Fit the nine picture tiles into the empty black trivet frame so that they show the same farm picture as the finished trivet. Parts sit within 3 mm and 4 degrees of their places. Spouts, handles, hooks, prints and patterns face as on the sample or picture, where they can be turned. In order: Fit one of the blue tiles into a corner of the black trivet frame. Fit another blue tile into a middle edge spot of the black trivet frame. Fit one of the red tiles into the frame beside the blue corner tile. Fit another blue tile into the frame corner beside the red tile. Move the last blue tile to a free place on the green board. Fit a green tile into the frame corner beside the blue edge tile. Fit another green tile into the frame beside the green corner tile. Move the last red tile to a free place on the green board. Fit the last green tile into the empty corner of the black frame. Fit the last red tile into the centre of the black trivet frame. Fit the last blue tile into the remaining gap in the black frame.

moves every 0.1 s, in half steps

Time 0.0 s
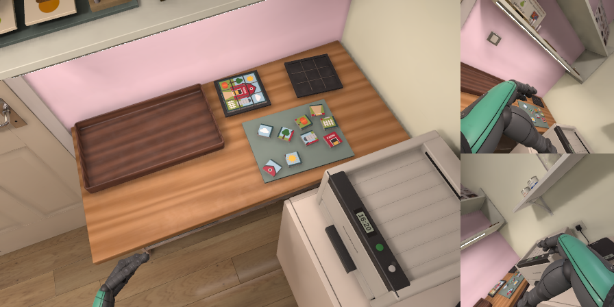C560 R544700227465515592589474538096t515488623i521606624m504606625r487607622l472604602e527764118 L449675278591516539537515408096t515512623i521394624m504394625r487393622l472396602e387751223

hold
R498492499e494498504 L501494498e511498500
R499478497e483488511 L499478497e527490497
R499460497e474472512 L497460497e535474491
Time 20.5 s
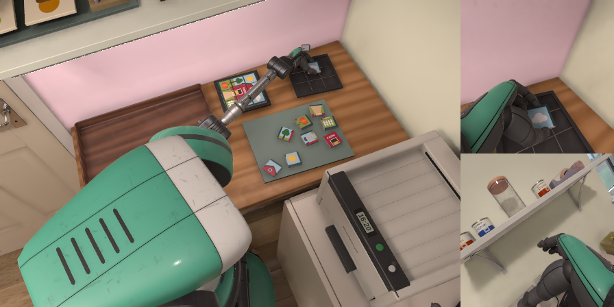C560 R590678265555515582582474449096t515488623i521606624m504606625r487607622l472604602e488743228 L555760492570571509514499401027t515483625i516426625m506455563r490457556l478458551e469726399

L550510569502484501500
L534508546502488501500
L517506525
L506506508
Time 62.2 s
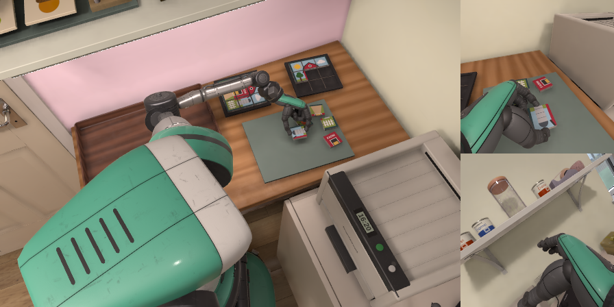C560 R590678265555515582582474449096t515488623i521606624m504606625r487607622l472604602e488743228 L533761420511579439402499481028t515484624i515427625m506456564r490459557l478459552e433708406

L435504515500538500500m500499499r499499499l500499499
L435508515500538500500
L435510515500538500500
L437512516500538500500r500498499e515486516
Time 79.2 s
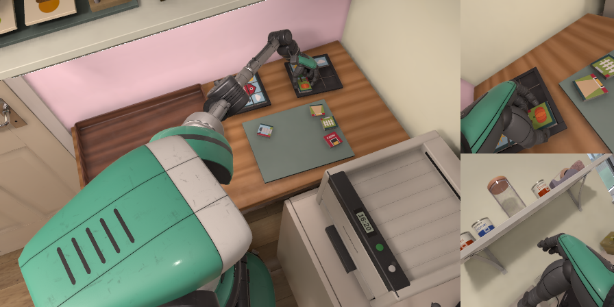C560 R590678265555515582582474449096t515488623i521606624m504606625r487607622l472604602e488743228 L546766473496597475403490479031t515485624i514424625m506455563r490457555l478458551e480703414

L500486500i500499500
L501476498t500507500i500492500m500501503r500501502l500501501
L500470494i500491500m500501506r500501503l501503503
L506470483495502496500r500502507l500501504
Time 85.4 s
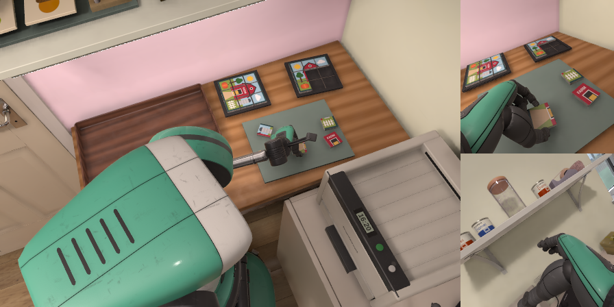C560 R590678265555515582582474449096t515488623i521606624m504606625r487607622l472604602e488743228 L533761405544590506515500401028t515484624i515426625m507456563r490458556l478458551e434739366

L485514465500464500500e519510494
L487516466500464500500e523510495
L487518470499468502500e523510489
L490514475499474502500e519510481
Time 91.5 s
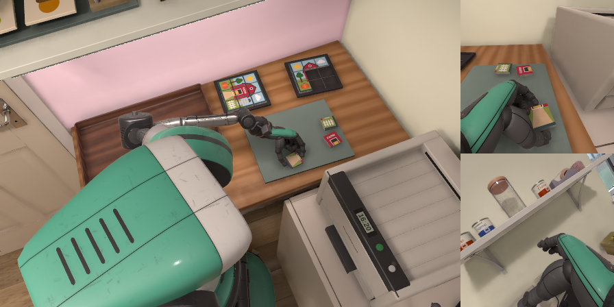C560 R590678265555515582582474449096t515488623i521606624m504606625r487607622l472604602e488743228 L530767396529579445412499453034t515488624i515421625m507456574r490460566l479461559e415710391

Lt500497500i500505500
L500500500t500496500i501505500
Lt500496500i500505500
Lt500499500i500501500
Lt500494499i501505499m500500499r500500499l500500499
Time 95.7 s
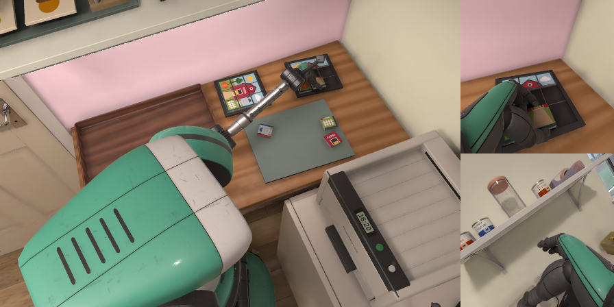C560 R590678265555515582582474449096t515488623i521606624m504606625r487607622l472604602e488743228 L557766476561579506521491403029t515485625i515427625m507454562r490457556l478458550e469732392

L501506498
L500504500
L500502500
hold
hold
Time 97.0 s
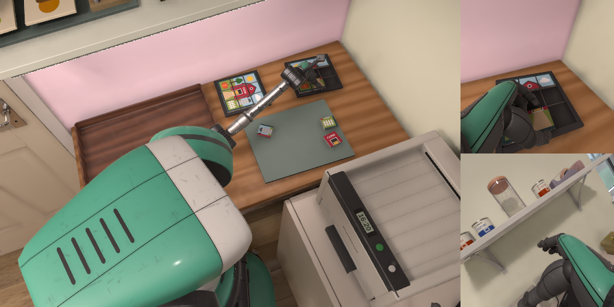C560 R590678265555515582582474449096t515488623i521606624m504606625r487607622l472604602e488743228 L557763476561579506521491403038t515490625i515420625m507455564r490458557l478459551e469732392

L499470491500508500500t500504500i500492500r500502507l501502506
L502472482502514501500t500500499m500500506l501501504
L503482467502522501500t500499500m500500505
L505490455503530499500m500501505r500500502l500500502
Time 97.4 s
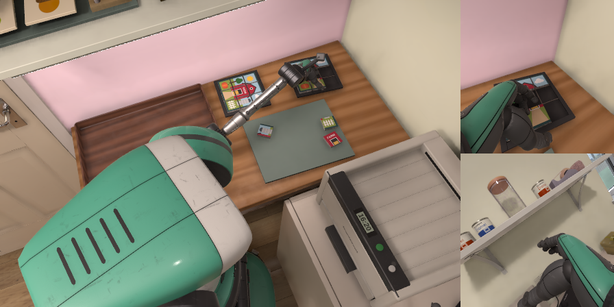C560 R590678265555515582582474449096t515488623i521606624m504606625r487607622l472604602e488743228 L557758471561579500509493401042t515492624i515415625m507456572r490460563l478460556e466732393

L506496449503536499500r500500502e456500503
L505498444502538501500r500500502l500500502
L506500443502540501500r500500502l500500502
L508498443503540499500
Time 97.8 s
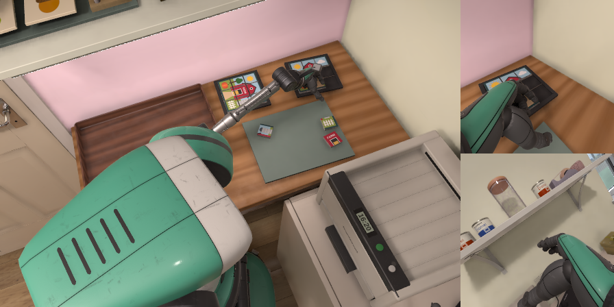C560 R590678265555515582582474449096t515488623i521606624m504606625r487607622l472604602e489743228 L558758460560579486485494401041t515492625i515415625m507457574r490460565l478460558e457732393

L508498443503540499500r500500501
L508498443501540498500l501501501
L508500443501540498500
L508500443503540499500
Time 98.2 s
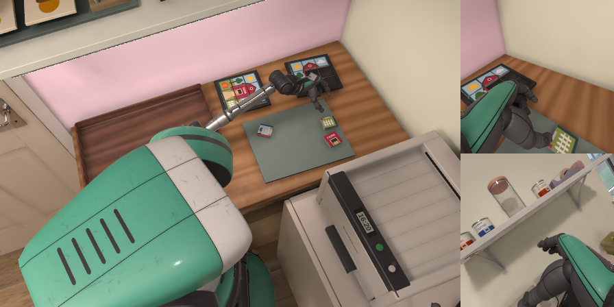C560 R590678265555515582582474449096t515488623i521606624m504606625r487607622l472604602e489743228 L560758447554579471457496410041t515492625i515415625m507457574r490460566l479461560e451730395

L508500443503540499500
L510500442501540498500
L510504442501540498500
L508506443501538498500
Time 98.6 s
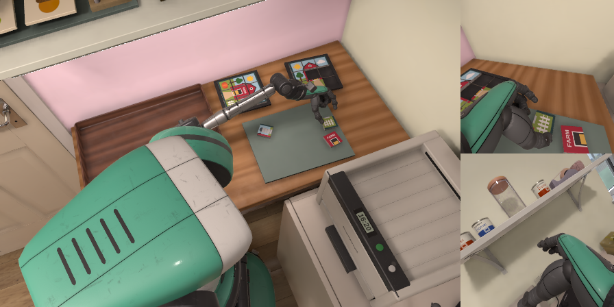C560 R590678265555515582582474449096t515488623i521606624m504606625r487607622l472604602e489743228 L561759433543579456430498428041t515492625i515415625m507457574r490460566l479461560e449728397

L508510443501538498500
L509512444501538498500
L509510452501534498500
L506510460501528498500
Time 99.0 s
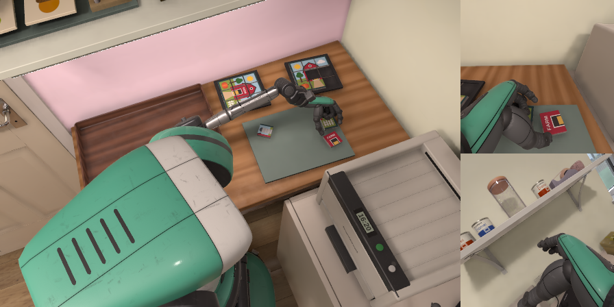C560 R590678265555515582582474449096t515488623i521606624m504606625r487607622l472604602e489743228 L562761422532579448415499447041t515492625i515415625m507457574r490460566l479461560e451727398

L503506473501518498500
L500504487
L499502496500502500500
hold
hold
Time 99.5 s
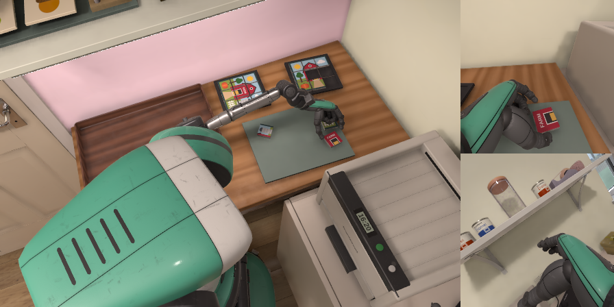C560 R590678265555515582582474449096t515488623i521606624m504606625r487607622l472604602e489743228 L563762418528579445411500454041t515492625i515415625m507457574r490460566l479461560e452727398

hold
L504504495
L508508490
L508512488
L507516487
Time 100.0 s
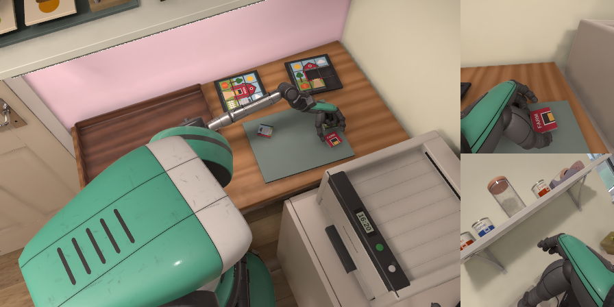C560 R590678265555515582582474449096t515488623i521606624m504606625r487607622l472604602e489743228 L564763416528579445411500454041t515492625i515415625m507457574r490460566l479461560e452728397

L505518491
L502518494t500498500i500503500
L501514498t500496500i500505500
L500510500i500505500
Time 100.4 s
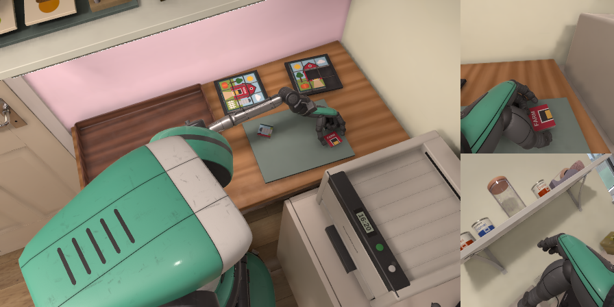C560 R590678265555515582582474449096t515488623i521606624m504606625r487607622l472604602e489743228 L564767415528579445411500454038t515491625i515417625m507457574r490460566l479461560e453729396

Lt500496500i500505500
Lt499497500i500505500
Lt499497500i500505500
Lt499496500i500505500
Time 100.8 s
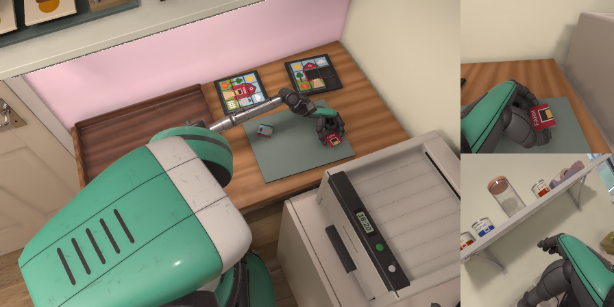C560 R590678265555515582582474449096t515488623i521606624m504606625r487607622l472604602e489743228 L564768415528579445411500454032t516488625i515423625m507457574r490460566l479461560e453729396

Lt499496500i500505500
Lt499496500i500505500
Lt499497500i500503500
Lt500492499i501507499m500500499r500500498l500499498
Lt500487498i502512497m500500497r500500497l501500497
L500494500t500487498i502513497l501500497
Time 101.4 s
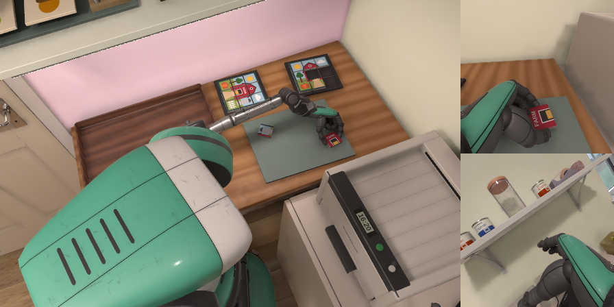C560 R590678265555515582582474449096t515488623i521606624m504606625r487607622l472604602e489743228 L564768415528579445411500454029t516486625i515427626m507457573r490460565l479461559e453729396

L500488500t500485498i501514497m500500497r500500497l501500497
L500478500m500500497r500500497
L497472501m500500497l500500498
L488470509500496500500m500500497r500500497l500500498e486488510
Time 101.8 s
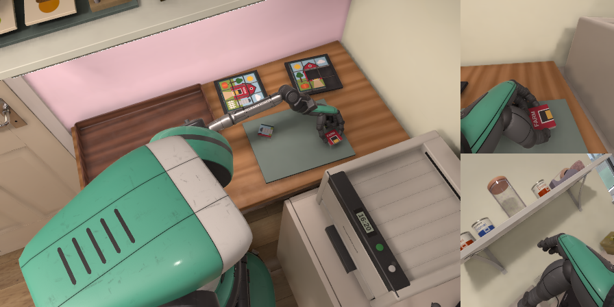C560 R590678265555515582582474449096t515488623i521606624m504606625r487607622l472604602e489743228 L564765415529579445411500454028t515485624i515428625m507456569r490460561l479461555e452728397

L477476517500492500500
L457486531500486500500m500500497r500499497l500499498
L440500542498482499500
L431510552500478500500m500500497l500499498
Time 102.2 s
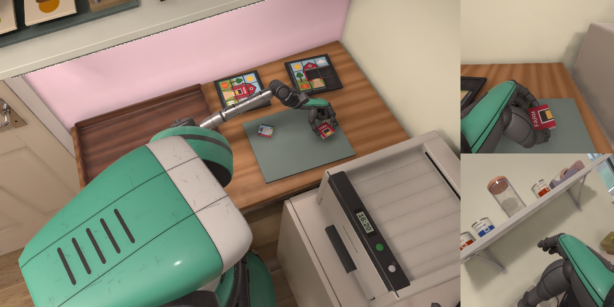C560 R590678265555515582582474449096t515488623i521606624m504606625r487607622l472604602e489743228 L556761422534579448416500446028t515485624i514428625m507456565r490459558l479460553e445727396

L430518554500478500500
L438520548500480500500m500499498r500499499l500499499
L450518538500484500500
L468512525500490500500
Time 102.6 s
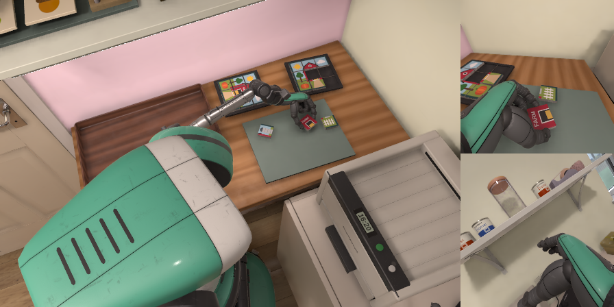C560 R590678265555515582582474449096t515488623i521606624m504606625r487607622l472604602e488743228 L545764431540579453424500435028t515485624i514428625m507456563r490459557l478459551e436728391

L483510513500494500500t501485498m500499500r499499499
L494508504
L500508500
L501508498
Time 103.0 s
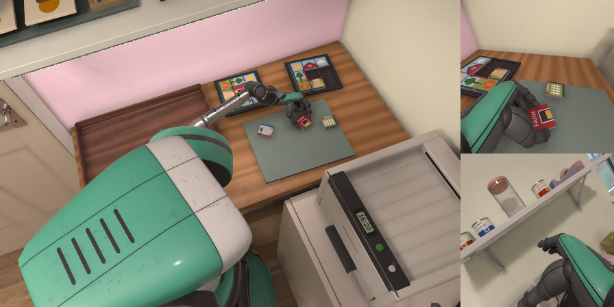C560 R590678265555515582582474449096t515488623i521606624m504606625r487607622l472604602e489743228 L541767434542579455427500432029t515485624i514428625m507455563r490458556l478459551e435728390

L500506500
hold
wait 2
Lt500493499i501507499
L501498498t500501500i500501500
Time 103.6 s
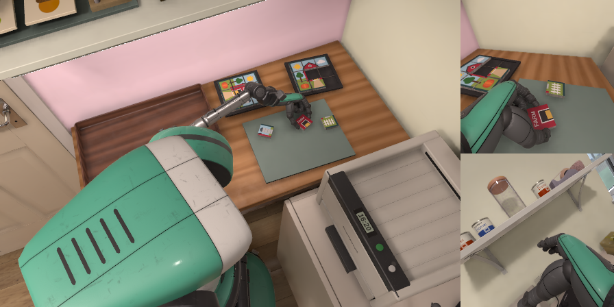C560 R590678265555515582582474449096t515488623i521606624m504606625r487607622l472604602e489743228 L541767434542579455427500432029t515485624i514427625m507455563r490458556l478459551e436729390

Li500499500
L500496500
L500492500t501500500i500499500
L500486500t500501500i500499500
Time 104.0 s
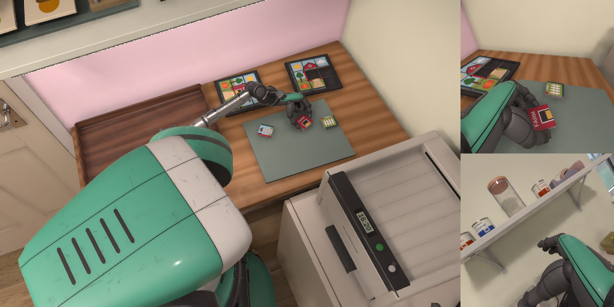C560 R590678265555515582582474449096t515488623i521606624m504606625r487607622l472604602e489743228 L541767434542579455427500432032t515487624i514426625m507455563r490458556l478459551e436728390

L500476500t500507500i500490500m500501503r500501502l500501502
L500468500500498500500t500508500i501489500m500501506r501503503l500501504
L503466499500494500500t500504500r500501506l500501503
L505470498499490502500t500499500m500500506l501501505
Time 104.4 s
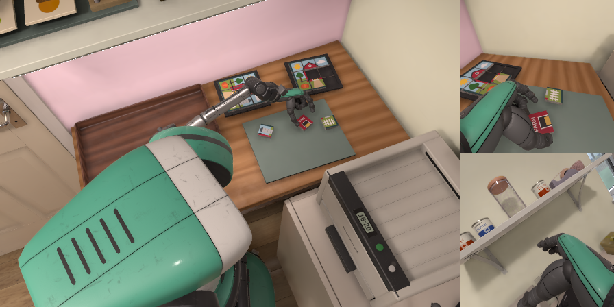C560 R590678265555515582582474449096t515488623i521606624m504606625r487607622l472604602e489743228 L542760434543579456429500430043t515494625i515415625m507456568r490460561l478460555e434727390

L510480497499480502500m500500505r500500503l501501504
L514490497500472500500m500501505r500500502l501501504
L517496493500468500500r500500502
L520498492500466500500r500500502
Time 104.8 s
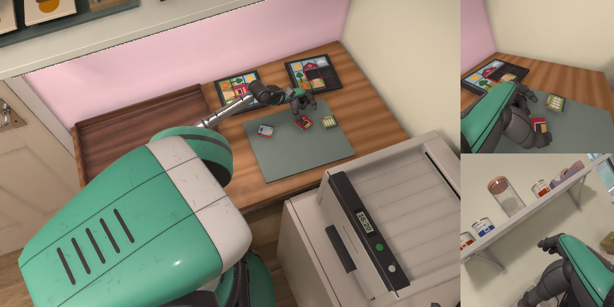C560 R590678265555515582582474449096t515488623i521606624m504606625r487607622l472604602e489743228 L545758433551579466445500417040t515491625i515414625m507457574r490460564l479461559e434729387

L520500492500464500500r500500502
L522500493501464498500
L521500495500464500500r500500501
L519502494500466500500
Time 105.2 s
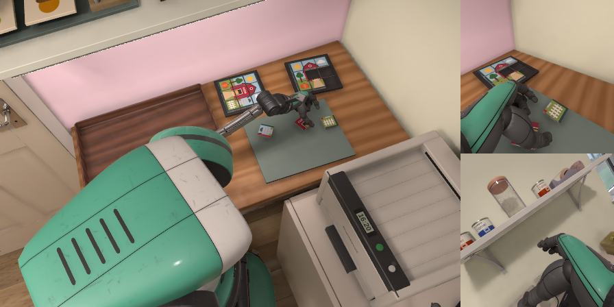C560 R590678265555515582582474449096t515488623i521606624m504606625r487607622l472604602e489743228 L550758433558579480468500405040t515491625i515414625m507457574r490460566l479461559e440737379

L519502494500466500500
L522502493500464500500
L522504493500464500500e550524461
L522506493501464503500e543514475
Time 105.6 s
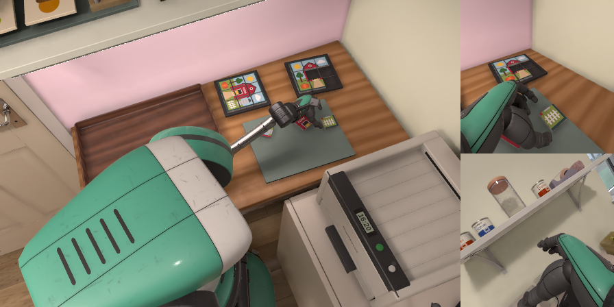C560 R590678265555515582582474449096t515488623i521606624m504606625r487607622l472604602e489743228 L554759432562579496494499400040t515491625i515414625m507457574r490460566l479461559e450743369

L522510493501464503500e536508488
L521510495500466500500e534504495
L518510496500470500500e529504502
L514508497500476500500e528502499
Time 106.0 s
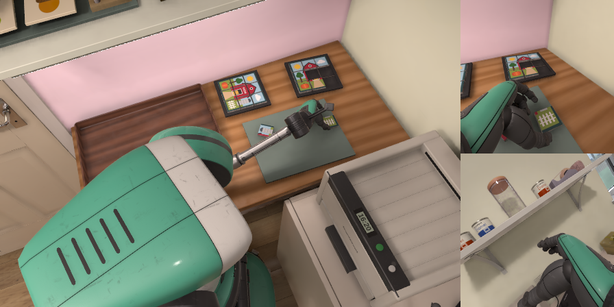C560 R590678265555515582582474449096t515488623i521606624m504606625r487607622l472604602e488743228 L558761431561579511517500402040t515491625i515414625m507457574r490460566l479461559e457744368

L510506497500484500500e517502500
L505506498500492500500e506498506
hold
hold
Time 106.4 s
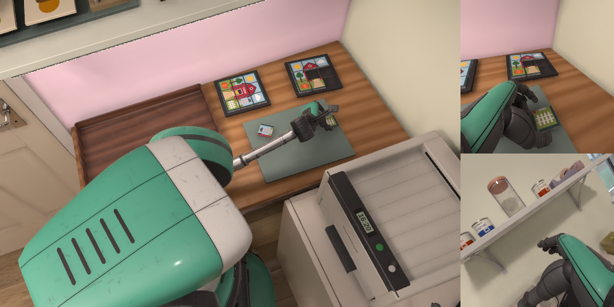C560 R590678265555515582582474449096t515488623i521606624m504606625r487607622l472604602e489743228 L559762431560579514523500403040t515491625i515414625m507457574r490460566l479461559e459744369

hold
hold
L506502502
L513506505500498500500
L517512506
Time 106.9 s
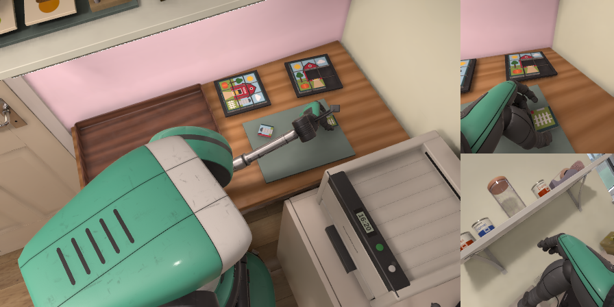C560 R590678265555515582582474449096t515488623i521606624m504606625r487607622l472604602e488743228 L561762432560579514523500403040t515491625i515414625m507457574r490460566l479461559e461744369

L517516506500498500500
L511516506
L505516504t500498500i500503500
L500514500t500496500i500505500
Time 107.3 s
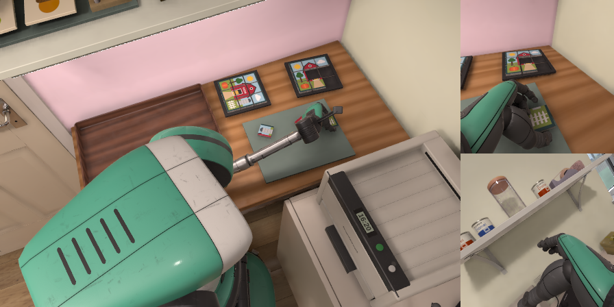C560 R590678265555515582582474449096t515488623i521606624m504606625r487607622l472604602e488743228 L563766433560579515524500403039t515491625i515416625m507457574r490460566l479461559e463744369

L500508500i500505500
L500504500t500496500i500505500
Lt500497500i500505500
Lt500497500i500505500
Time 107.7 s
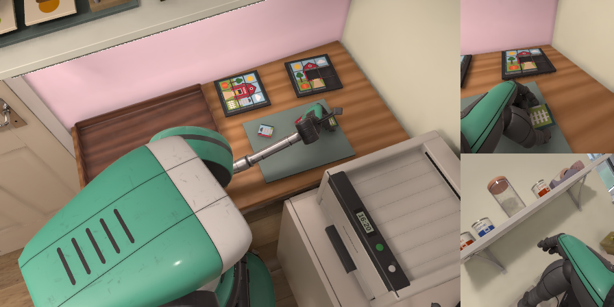C560 R590678265555515582582474449096t515488623i521606624m504606625r487607622l472604602e488743228 L563767433560579515524500403031t516486625i515422625m507457574r490460566l479461559e463744368

Lt500496500i500505500
Li500505500
Lt499500500i500501500
Lt500495499i501505499m500500499
Lt500489498i501509498m500500497r500500497l500500498
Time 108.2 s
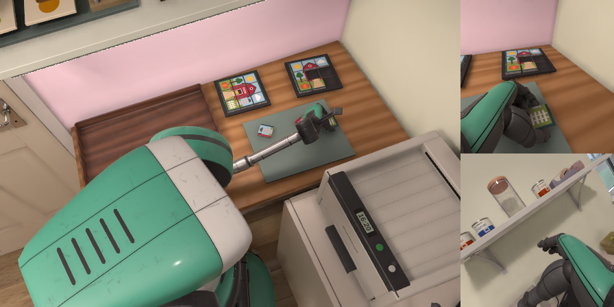C560 R590678265555515582582474449096t515488623i521606624m504606625r487607622l472604602e488743228 L563767433560579515524500403028t515485624i515426625m507457574r490460566l479461559e463744368

L500498500t501486498i501512498l501500497
L500492500m500500497r500500497
L500484500t501487498i501513498m500500497r500500497l501499497
L500474500m500500497r500500497
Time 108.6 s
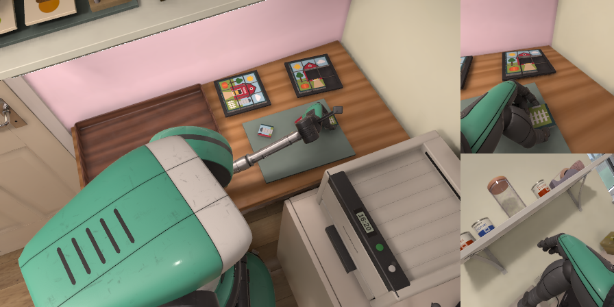C560 R590678265555515582582474449096t515488623i521606624m504606625r487607622l472604602e488743228 L563765433560579515524500403027t515484624i515426625m507457569r490460561l479461556e463744368

L501468504m500500497l500500498
L502468518m500500497r500499497l500500498
L504472536e513490530
L508482560m500500497r500499497l500499498e519484543
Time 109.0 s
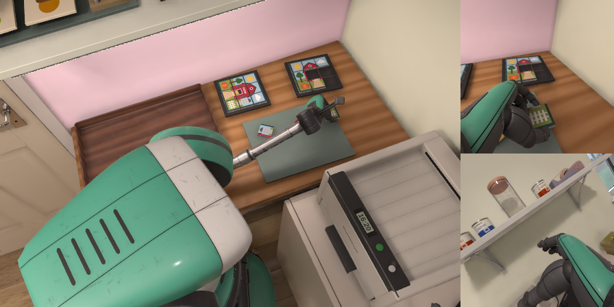C560 R590678265555515582582474449096t515488623i521606624m504606625r487607622l472604602e488743228 L564760436560579515524500403027t515483624i515426625m507457566r490459559l479460553e465743372

L510490584
L511500600500502500500
L513506607m500499498r499499499l500499499
L512510608
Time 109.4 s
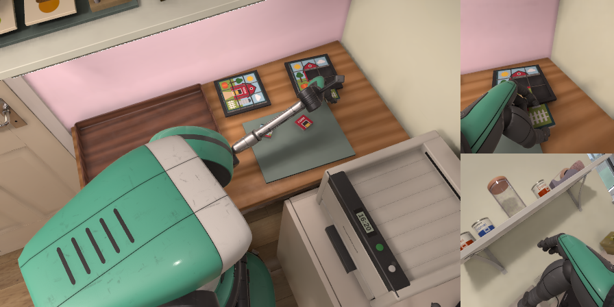C560 R590678265555515582582474449096t515488623i521606624m504606625r487607622l472604602e488743228 L567760459560579514523500403027t515483624i515426625m507456563r490458557l478459552e472738382

L511510606e535462555
L510512591500502500500m500499500r500498499l500499499
L508510573
L505508546
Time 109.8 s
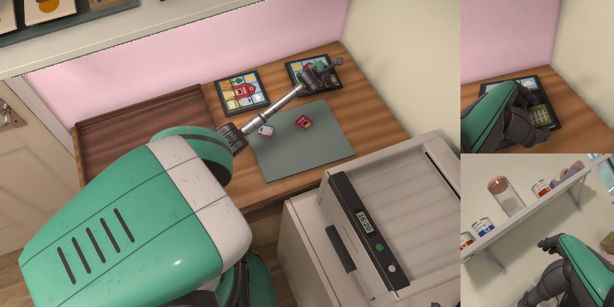C560 R590678265555515582582474449096t515488623i521606624m504606625r487607622l472604602e488743228 L569762477560579513522499402028t515483624i515426625m507455563r490457556l478458551e479730392

L502506524
L502504507
hold
L500498500
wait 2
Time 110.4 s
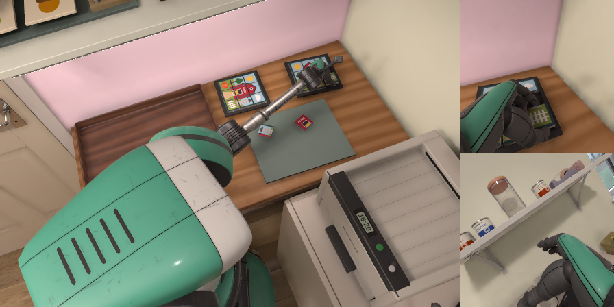C560 R590678265555515582582474449096t515488623i521606624m504606625r487607622l472604602e488743228 L570763478560579513522500402028t515483624i515426625m507455563r490457556l478458551e481729393

L501502503494500498500
L501506503488500498500
L501508503490500499500
L499510502494500500500
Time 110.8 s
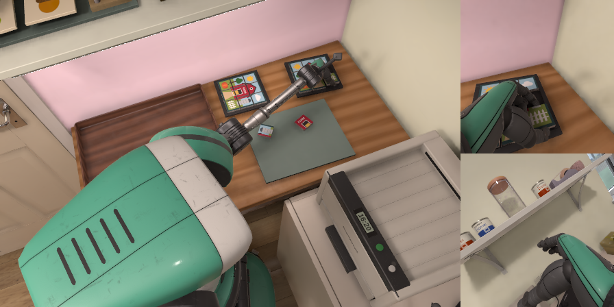C560 R590678265555515582582474449096t515488623i521606624m504606625r487607622l472604602e488743228 L570764479561579509522494403028t515483624i515426625m507455563r490457556l478458551e482728394

L500510500
L500508500
L501506498
L501504498
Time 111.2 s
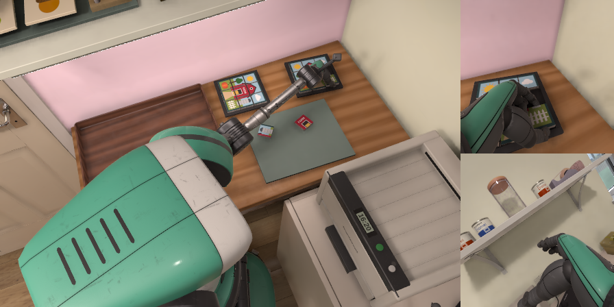C560 R590678265555515582582474449096t515488623i521606624m504606625r487607622l472604602e488743228 L570766479561579508522493403028t515483624i515426625m507455563r490457556l478458551e483727394

L500502500
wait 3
Lt500494499i501507499
L500498500t501500500i500501500
Lt500501500i500499500
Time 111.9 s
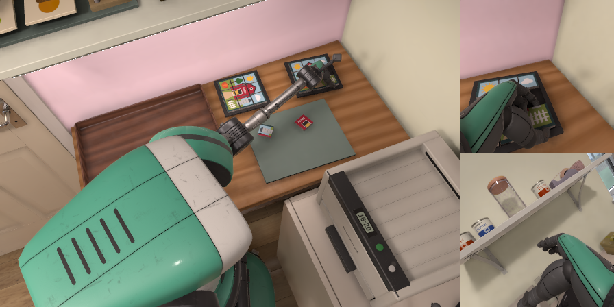C560 R590678265555515582582474449096t515488623i521606624m504606625r487607622l472604602e488743228 L570767479560579508522493403029t515485624i515426625m507455563r490457556l478458551e483727394

L500496500
L500492500t500501500i500499500
L500488500t500501500i500499500
L499478497t500507500i500491500m500501503r500501502l500501501
